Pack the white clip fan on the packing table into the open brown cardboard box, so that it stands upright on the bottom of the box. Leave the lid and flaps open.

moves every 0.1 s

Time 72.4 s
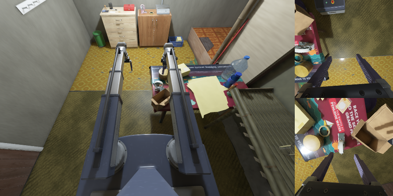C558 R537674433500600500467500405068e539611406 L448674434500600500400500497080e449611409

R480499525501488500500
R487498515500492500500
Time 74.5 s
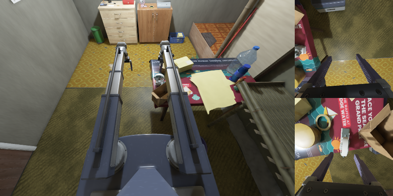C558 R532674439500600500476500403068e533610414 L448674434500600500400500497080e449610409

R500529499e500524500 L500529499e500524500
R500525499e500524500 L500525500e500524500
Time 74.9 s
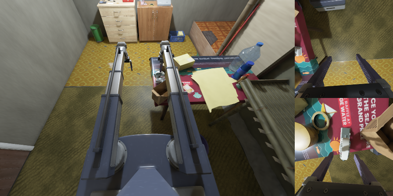C558 R532674439500600500476500403068e533610413 L448674434500600500400500497080e449610409

hold
hold
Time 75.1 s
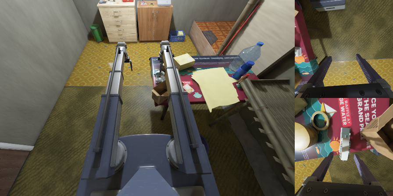C558 R532674439500600500476500403068e533611414 L448674434500600500400500497080e449611409

hold
hold
R500500500 L500500500
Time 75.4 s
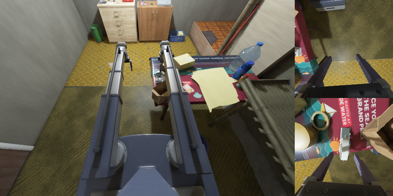C558 R532674439500600500476500403068e533611414 L448674434500600500400500497080e449611409

R500504499e501506500 L500504499e500506500
R500512499e501513500 L500512499e500513500
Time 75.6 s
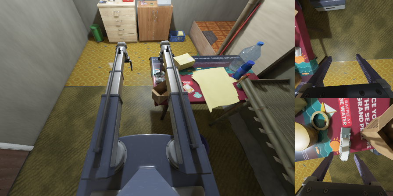C558 R532674439500600500476500403068e533610414 L448674434500600500400500497080e449610409

R500521499e501520500 L500521499e500520500
R500527500e500524500 L500527500e500524500
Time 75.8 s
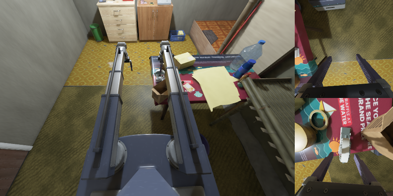C558 R532674439500600500476500403068e533610414 L448674434500600500400500497080e449610409

R500530500e500525500 L500530500e500525500
R500530499e500525500 L500530499e500525500
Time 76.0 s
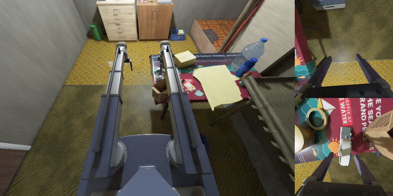C558 R532674439500600500476500403068e533610414 L448674434500600500400500497080e449610409

R500529499e500524499 L500529499e500524500
R500529499e500524500 L500529499e500524500
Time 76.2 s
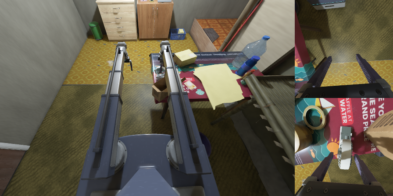C558 R532674439500600500476500403068e533610414 L448674434500600500400500497080e449610409

R500526499e500524500 L500526499e500524500
R500520499e500521500 L500520499e500521500
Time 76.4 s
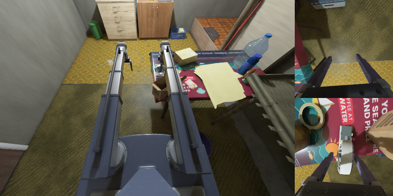C558 R532674439500600500476500403068e533610414 L448674434500600500400500497080e449610409

hold
hold
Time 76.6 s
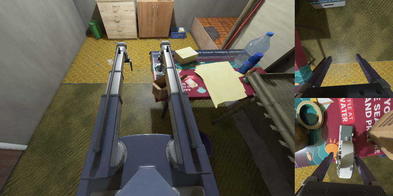C558 R532674439500600500476500403068e533611413 L448674434500600500400500497080e449611409

hold
R500498499500499500460
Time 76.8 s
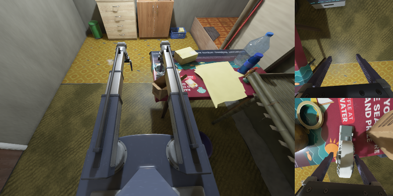C558 R532674439500600500477500403068e533611414 L448674434500600500400500497080e449611409

R500498500500499500460
R500498500500500500460
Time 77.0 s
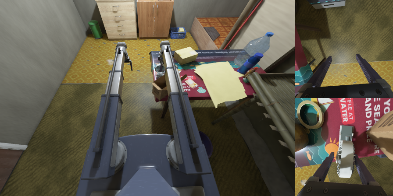C558 R532674439500600500477500403058e533611414 L448674434500600500400500497080e449611409

R500498499500500500460
R500498499500500500460
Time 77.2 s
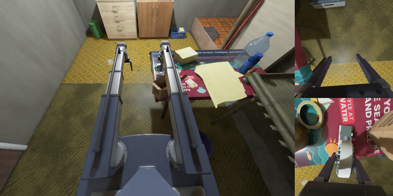C558 R532674439500600500477500403049e533611414 L448674434500600500400500497080e449611409

R500498499500500500490
R501498499500500500490
R500498499500500500490
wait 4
L500498499
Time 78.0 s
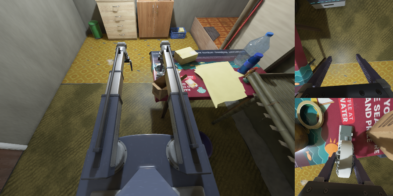C558 R532674439500600500477500403048e533611414 L448674434500600500400500497080e449611409

R500495499e500496499 L500495499e500496500
R500489499e500491499 L500489500e500491500
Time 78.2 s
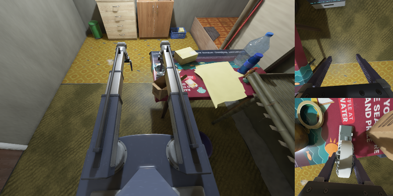C558 R532674439500600500477500403048e533611414 L448674434500600500400500497080e449611409

R501483499e500484499 L500483500e500484500
R501476499e500480499 L500477499e500480500
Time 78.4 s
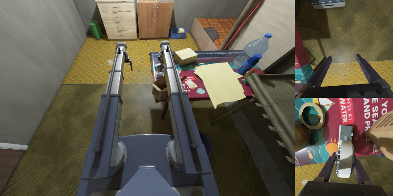C558 R532674439500600500477500403048e533612414 L448674434500600500400500497080e449612409

R500471499e500477499 L500472499e500477499
R500467499e500475499 L500467499e500475500
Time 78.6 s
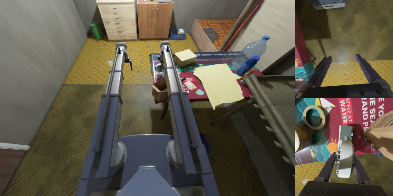C558 R532674439500600500477500403048e533612414 L448674434500600500400500497080e449612409

R500467499e500476499 L500468499e500476500
R500467500e500476499 L500467499e500476500
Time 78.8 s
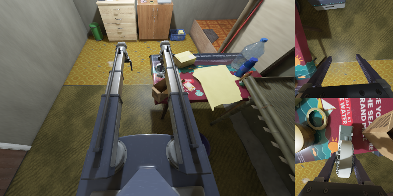C558 R532674439500600500477500403048e533612414 L448674434500600500400500497080e449612409

R500467500e500476499 L500468499e500476500
R500466499e500476499 L500467499e500476500
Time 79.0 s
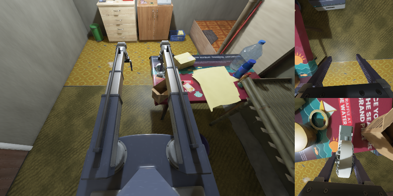C558 R532674439500600500477499403048e533612414 L448674434500600500400500497080e449612409

R500467499e500476498 L500467499e500476500
R500467499e500476499 L500468499e500476500
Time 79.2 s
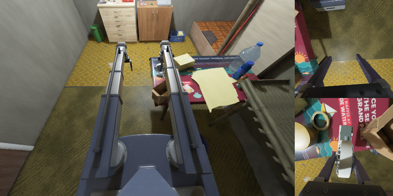C558 R532674439500600500477500403048e533612414 L448674434500600500400500497080e449612409

R500467499e500476499 L500468499e500476500
R500467499e500476499 L500467499e500476500
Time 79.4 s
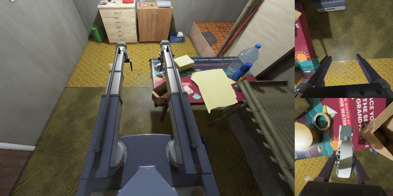C558 R532674439500600500477500403048e533612414 L448674434500600500400500497080e449612409

R500466499e500476499 L500467499e500476500
R500466499e500476499 L500467499e500476500
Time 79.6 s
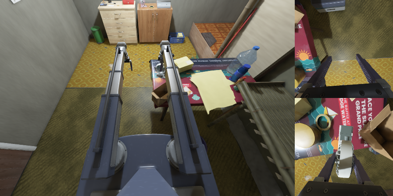C558 R532674439500600500477500403048e533612414 L448674434500600500400500497080e449612409

R500467499e500476499 L500468499e500476500
R500467499e500476499 L500468499e500476500
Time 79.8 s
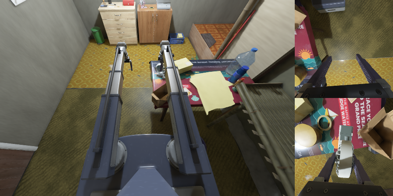C558 R532674439500600500477500403048e533612414 L448674434500600500400500497080e449612409

R500467499e500476499 L500468499e500476500
R500469499e500476499 L500469499e500476500
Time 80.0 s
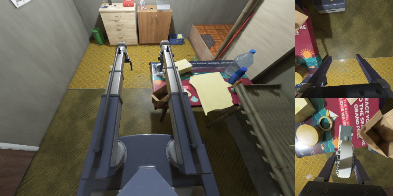C558 R532674439500600500477500403048e533612414 L448674434500600500400500497080e449612409

R500472499e500476499 L500473499e500476500
R500479499e500481499 L500479499e500481500
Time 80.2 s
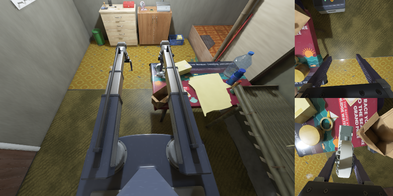C558 R532674439500600500477500403048e533612414 L448674434500600500400500497080e449612409

R500487499e500490499 L500488499e500490500
hold
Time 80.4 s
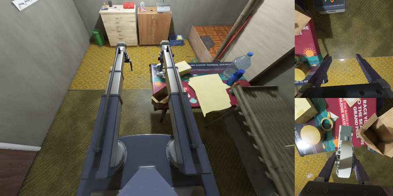C558 R532674439500600500477500403048e533611414 L448674434500600500400500497080e449611409

hold
hold
R500498489501496500500
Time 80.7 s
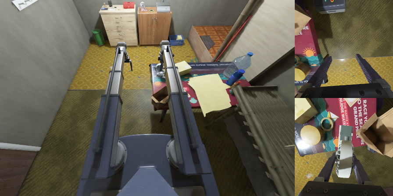C558 R532674439500600500477500403048e533611414 L448674434500600500400500497080e449611409

R500498478501491500500
R500498464500484500500
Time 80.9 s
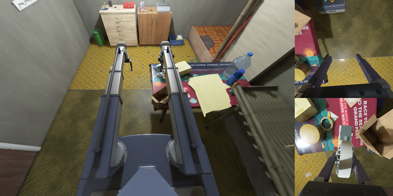C558 R532674435500600500482500402048e533611410 L448674434500600500400500497080e449611409

R501498456500480500500
R501498451500478500500
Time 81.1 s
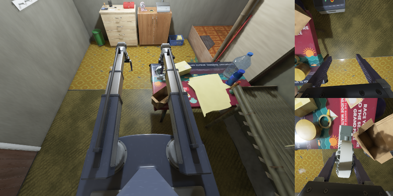C558 R533674427500600500496500400048e534611402 L448674434500600500400500497080e449611409

R501498450500477500500
R501498450499477500500
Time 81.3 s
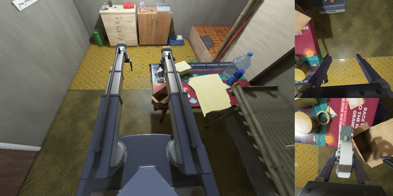C558 R533674418500600500511500401048e534611392 L448674434500600500400500497080e449611409

R501498450499477500500
R501498450500477500500
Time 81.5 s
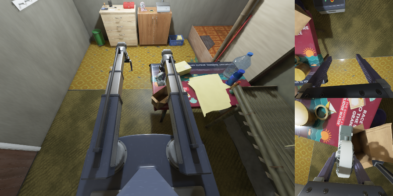C558 R533674408500600500527500404048e534611383 L448674434500600500400500497080e449611409

R500498451500478500500
R500498453500479500500
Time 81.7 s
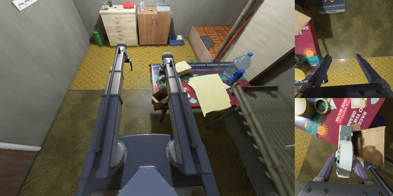C558 R533674398500600500542500409048e534611373 L448674434500600500400500497080e449611409

R501499457500480500500
R501499466500484500500
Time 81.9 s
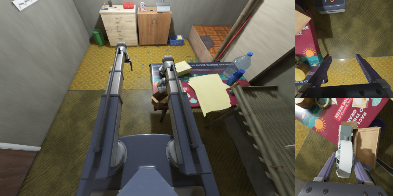C558 R533674390500600500554500416048e534611364 L448674434500600500400500497080e449611409

R501499476500489500500
R500499486500494500500
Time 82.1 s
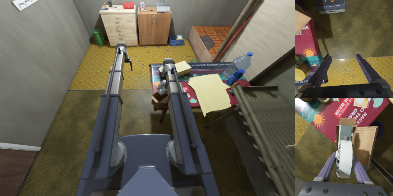C558 R533674385500600500561500421048e534611359 L448674434500600500400500497080e449611409

R500499492500497500500
hold
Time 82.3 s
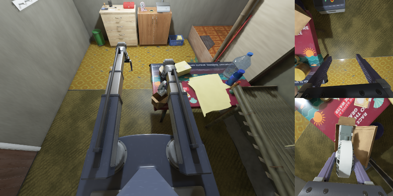C558 R533674383500600500563500422048e534611357 L448674434500600500400500497080e449611409

hold
hold
R500500499 L500500499
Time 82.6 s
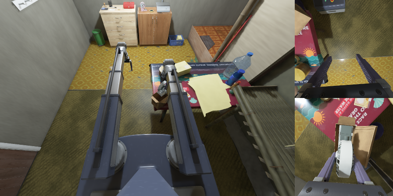C558 R533674383500600500563500422048e534611357 L448674434500600500400500497080e449611409

R500504499e500505500 L500504499e500505500
R500510499e500511500 L500510499e500511500
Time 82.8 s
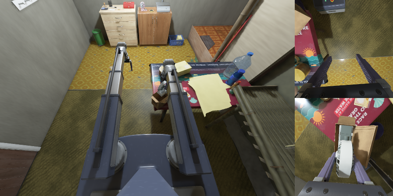C558 R533674383500600500563500422048e534610357 L448674434500600500400500497080e449610409

R500516500e500518500 L500516499e500518500
R500521500e500521501 L500522500e500521500
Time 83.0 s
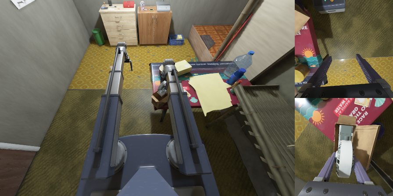C558 R533674383500600500563500422048e534610357 L448674434500600500400500497080e449610409

R500526500e500524500 L500527500e500524500
R500530499e500525500 L500530499e500525500
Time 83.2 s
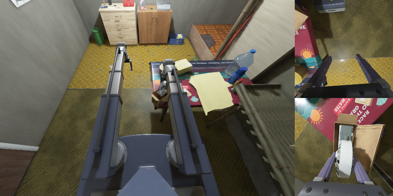C558 R533674383500600500563500422048e534610357 L448674434500600500400500497080e449610409

R500530499e500525500 L500530499e500525499
R500530499e500524500 L500530499e500524500
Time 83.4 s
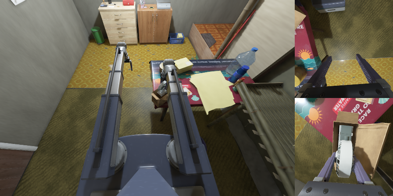C558 R533674383500600500563500422048e534610357 L448674434500600500400500497080e449610409

R500529499e500524500 L500530500e500524500
R500529499e500524500 L500529499e500524500
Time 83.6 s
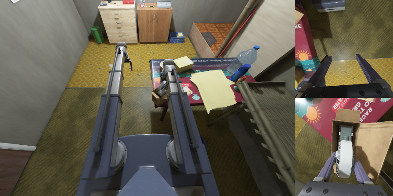C558 R533674383500600500563500422048e534610357 L448674434500600500400500497080e449610409

R500530499e500524500 L500530499e500524500
R500530500e500524500 L500530499e500524500
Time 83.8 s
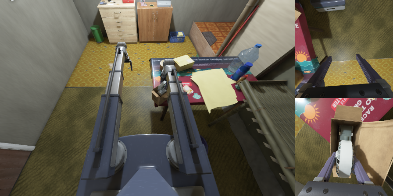C558 R533674383500600500563500422048e534610357 L448674434500600500400500497080e449610409

R500529500e500525500 L500530500e500525500
R500529499e500524500 L500530500e500524500
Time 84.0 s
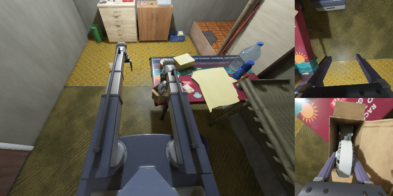C558 R533674383500600500563500422048e534610357 L448674434500600500400500497080e449610409

R500530499e500524500 L500530499e500524500
R500530499e500525500 L500530499e500525500
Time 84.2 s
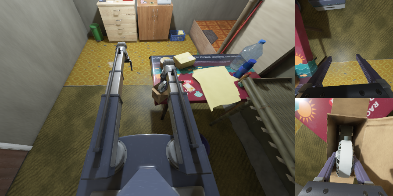C558 R533674383500600500563500422048e534610357 L448674434500600500400500497080e449610409

R500530500e500524500 L500530499e500524500
R500528500e500524500 L500529500e500524500
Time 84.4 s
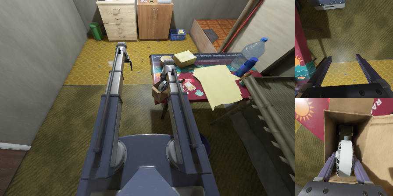C558 R533674383500600500563500422048e534610357 L448674434500600500400500497080e449610409

R500528499e500524500 L500528499e500524500
R500525499e500524500 L500526499e500524500
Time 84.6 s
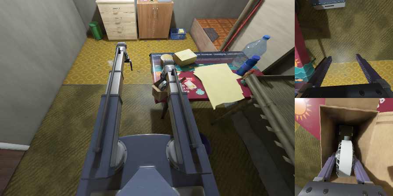C558 R533674383500600500563500422048e534610357 L448674434500600500400500497080e449610409

R500520499e500522500 L500521499e500522500
R500513500e500515500 L500513500e500515500
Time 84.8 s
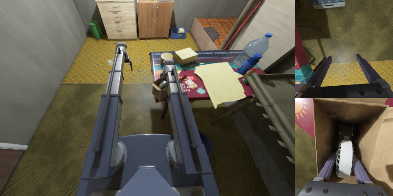C558 R533674383500600500563500422048e534610357 L448674434500600500400500497080e449610409

Re500506500 L500505500e500506500
Le500501500
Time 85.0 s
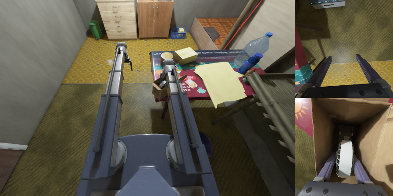C558 R533674383500600500563500422048e534611358 L448674434500600500400500497080e449611409

R500499499
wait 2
R500498500500500500500 L500499499
